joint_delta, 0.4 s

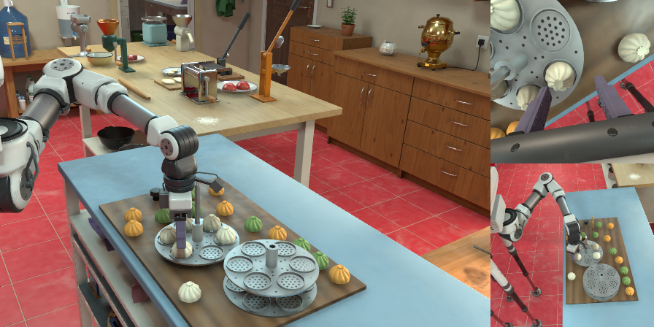R joints -53 107 91 133 78 77 -48, 578 -86 99, 0 -1 -100, -51 -86 1, 59. Torso joints 658. Base. Camera 68 -922 706, 58 71 -40, 78 -62 4

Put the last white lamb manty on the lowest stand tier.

R659508515512506483392500 B500500500
